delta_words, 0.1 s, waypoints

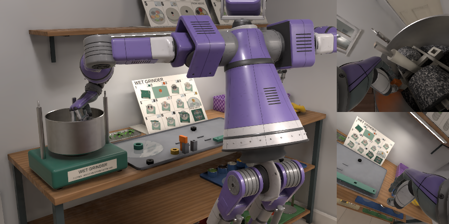R 534 318 1803, 0 100 0, -50 0 86, 16, tips 15 31 124, 23 62 126, 7 62 125, -10 40 66. L -316 417 1338, 18 96 -21, 79 -2 61, 8, tips 15 -34 124, 24 -58 125, 6 -57 126, -10 -43 56. Base. Camera 610, 0 26 97, 100 0 0

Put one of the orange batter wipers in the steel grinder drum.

R right 0 tipaway 0t500500500i500500499m500500500r500500499 L down 2 cw 1 close 8t501478492i498509497m499513493r500500500 B500500500
